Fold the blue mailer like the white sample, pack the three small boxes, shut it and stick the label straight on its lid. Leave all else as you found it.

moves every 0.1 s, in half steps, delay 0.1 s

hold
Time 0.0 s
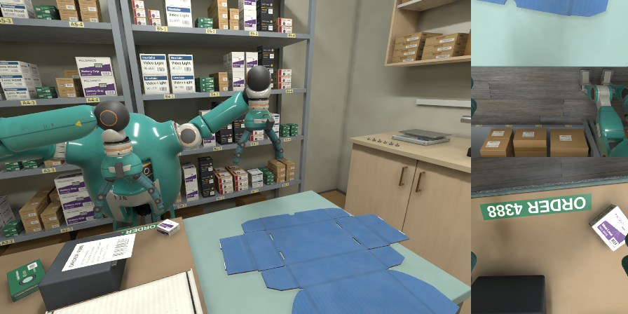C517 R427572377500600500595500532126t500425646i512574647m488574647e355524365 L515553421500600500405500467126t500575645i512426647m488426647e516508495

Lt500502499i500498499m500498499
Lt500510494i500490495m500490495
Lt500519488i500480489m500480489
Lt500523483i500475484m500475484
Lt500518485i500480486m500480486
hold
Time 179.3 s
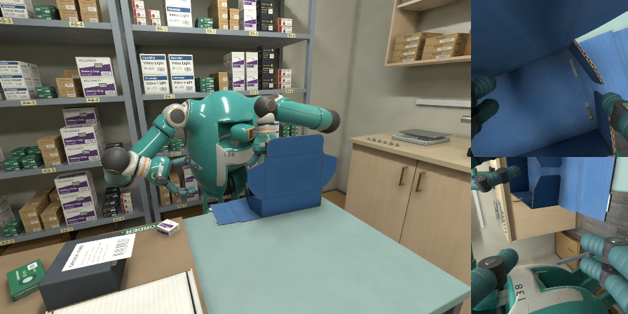C517 R462571419583542536461591484055t500463646i512535647m488535647e383580456 L522573415501596473401504510092t500555646i512446646m488446647e584533466

hold
hold
hold
hold
L502498499
L502496499
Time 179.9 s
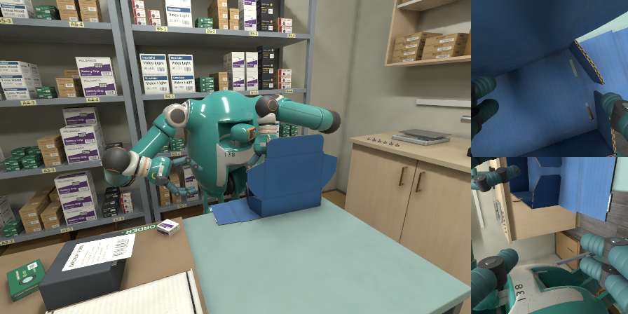C517 R462571419583542536461591484055t500463646i512535647m488535647e383580456 L522573415500596473401503510092t500555646i512446646m488446647e585534466

hold
hold
hold
B500502500
B499508501
B497516502
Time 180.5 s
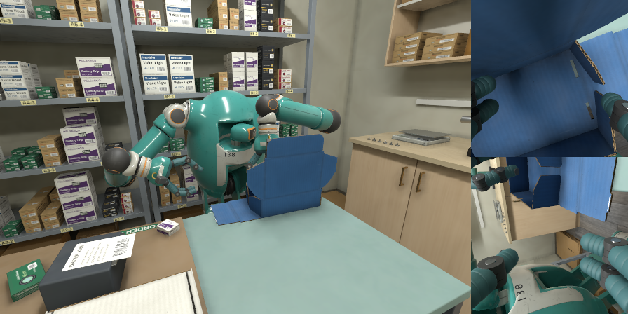C517 R462571419583542536461591484055t500463646i512535647m488535647e383580457 L523572415500596473401503510092t500555646i512446646m488446647e585533466

B496524503
B495528503
B494530503
B495528503
B496524503
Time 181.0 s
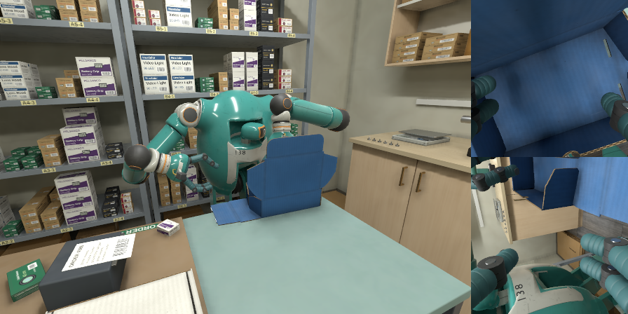C517 R476571426583542537461591483055t500463646i512535647m488535647e395580462 L536572423501596473400503509092t500555646i512446646m488446647e597533474

R499500498 B497517502
B499509501
hold
hold
hold
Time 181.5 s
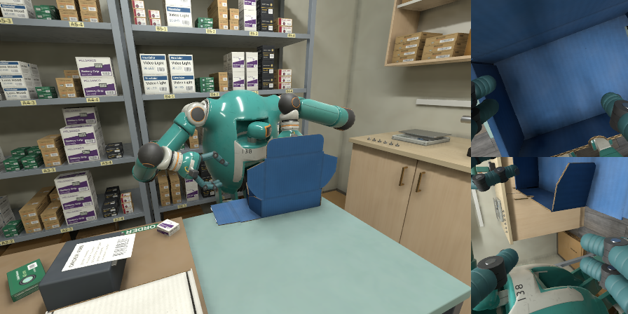C517 R482571429583542537461591483055t500463646i512535647m488535647e402580466 L543572426501596473400503509092t500555646i512446646m488446647e604533479

hold
hold
hold
hold
R530516521500504500500
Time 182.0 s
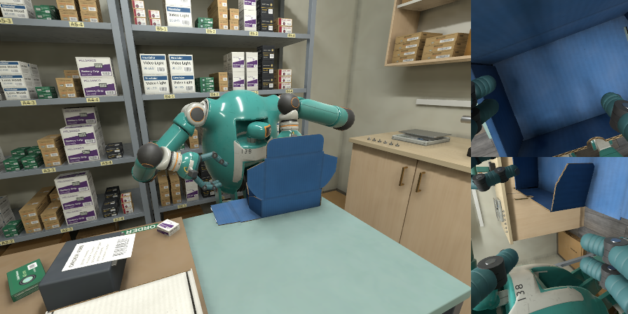C517 R482571429583542537461591483055t500463646i512535647m488535647e402580465 L542572426501596473400503509092t500555646i512446646m488446647e604533479

R560530543500508500500
R573536551499510498500
R573536546499512498500
R576536534500512500500
R573532516500510500500
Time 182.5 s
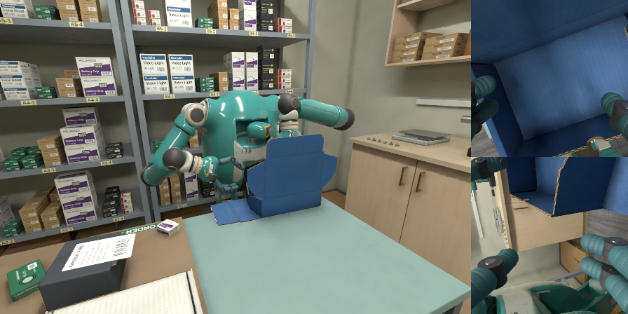C517 R498579440585542530460591486055t500463646i512535647m488535647e405587472 L542572426501596473400503509092t500555646i512446646m488446647e604533479

R551518495
R523506481e522508486
R509500474
R500500476
R465500493i500501500
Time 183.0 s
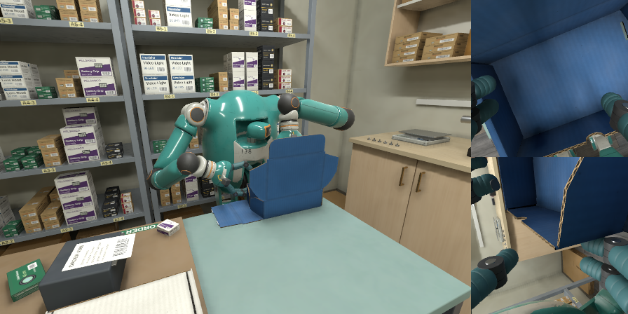C517 R508582437586542527460591487055t500463646i512535647m488535647e412591471 L542572426501596473400503509092t500555646i512446646m488446647e604534479

R428502510
R407504508
R410504495
R445504492500500500500
R483502497
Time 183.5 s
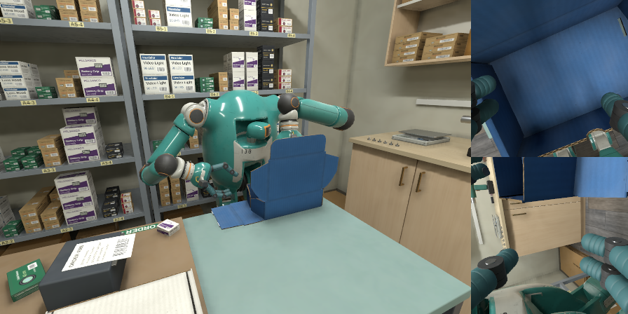C517 R489583436587542527460591487055t500463646i512536647m488535647e402587478 L542572426501596473400503509092t500555646i512446646m488446647e604533479

hold
hold
L499534496500504500500
R499502498 L499568491500506500500
R493512493500498500500 L499580488499508498500
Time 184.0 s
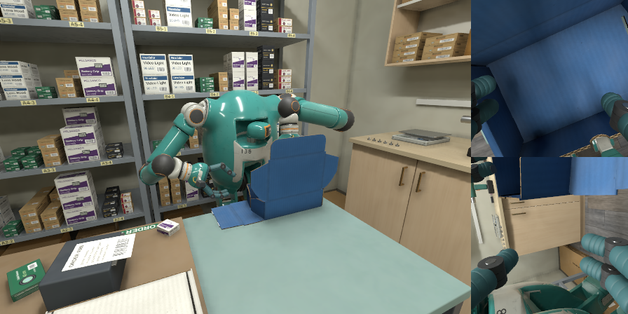C517 R488583436586542527460591487055t500463646i512536647m488535647e401587479 L542577425500596473401503511092t500555646i512446646m488446647e604535479

R485520489500496500500 L499572488497508500500
R481526487500496500500 L498556494
R481526487500494500500 L499536498500502500500
R481526487500494500500 L500526500
R481526487500496500500 L500526500
